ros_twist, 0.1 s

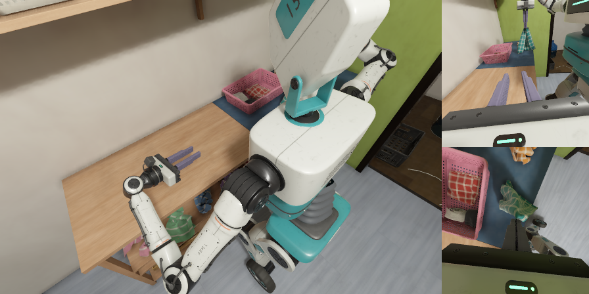R 324 -438 237, 8 0 -100, -99 -11 -8, 2. L 371 208 173, 11 -96 -24, -99 -11 -1, 33. Base. Camera -118 419 773, 54 -38 -75, -66 -75 -9

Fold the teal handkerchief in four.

right_twist: {linear: {x: 0.006, y: 0.000, z: 0.031}, angular: {x: -0.01, y: -0.01, z: 0.11}}
right_gripper: {position: 0.000}
left_twist: {linear: {x: 0.000, y: 0.000, z: 0.000}, angular: {x: 0.00, y: 0.00, z: 0.00}}
left_gripper: {position: 0.033}
cmd_vel: {linear: {x: 0.000, y: 0.000}, angular: {z: 0.00}}
